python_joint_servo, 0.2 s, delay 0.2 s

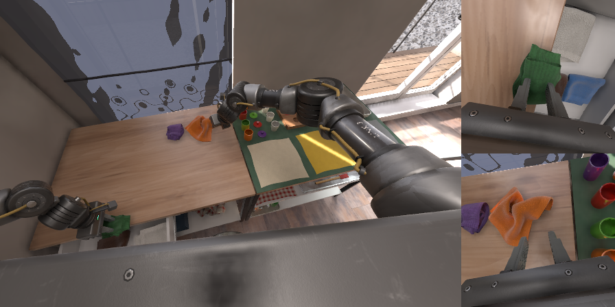R joints 77 6 -102 65 -45 -26 124, 687 -8 835, 51 20 -84, 32 -95 -3, 37. L joints 42 75 -83 120 -59 -29 44, 278 446 752, 0 0 -100, -99 -14 0, 29. Torso joints 754. Base. Head -6 57. Camera 119 -7 1436, 54 -5 -84, -10 -99 0
right.servo_j([1.344, 0.097, -1.775, 1.141, -0.777, -0.448, 2.165])
right.gripper.move(0.037)
left.servo_j([0.725, 1.314, -1.444, 2.100, -1.025, -0.506, 0.772])
left.gripper.move(0.029)
torso.move(0.754)
base.move(0.000, 0.000, 0.000)
head.move(-0.100, 1.000)

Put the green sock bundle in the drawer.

right.servo_j([1.345, 0.098, -1.775, 1.143, -0.778, -0.449, 2.166])
left.servo_j([0.722, 1.336, -1.440, 2.139, -1.013, -0.533, 0.780])
left.gripper.move(0.032)
